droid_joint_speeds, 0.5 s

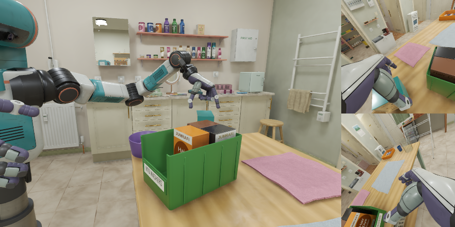R joints 62 39 -36 138 -130 86 -51, 470 -18 249, 23 88 -41, 89 -36 -28, 93, tips 15 -10 122, 21 103 119, 4 105 123, -13 105 119, -28 101 98. L joints -29 73 65 104 76 -83 37, 410 567 188, 16 -27 -95, -83 -56 2, 59, tips 15 6 122, 16 -100 119, 6 -36 87, -9 -31 78, -18 -33 70. Torso joints 357. Camera 759 -73 327, -61 75 -23, 78 63 0

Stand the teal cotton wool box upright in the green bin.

[0.00, 0.00, 0.00, 0.00, 0.00, 0.00, 0.00, 0.00, 0.000, 0.000, 0.000, 0.000, 0.000, 0.000, 0.000, 0.000, 0.000, 0.000, 0.000, 0.000, 0.000, 0.000, 0.000, -0.05, -0.07, 0.13, -0.25, 0.05, -0.01, -0.35, 0.37, 0.000, 0.000, 0.000, 0.000, 0.000, 0.000, 0.000, 0.000, 0.000, 0.000, 0.000, 0.000, 0.000, 0.000, 0.000, 0.000]
